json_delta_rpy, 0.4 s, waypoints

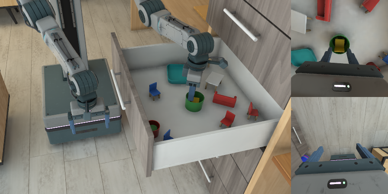R 732 19 643, 0 0 -100, 0 -100 0, 110. L 732 402 733, 0 0 -100, 87 -50 0, 48. Camera 1474 -1 1448, -71 21 -67, 26 96 3

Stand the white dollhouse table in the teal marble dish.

{"right": {"position": {"x": 0.2, "y": 0.1, "z": -0.1}}, "left": {"position": {"x": -3.9, "y": 3.6, "z": 16.6}, "rotation": {"roll": 1.3, "pitch": -1.0, "yaw": -1.0}}}
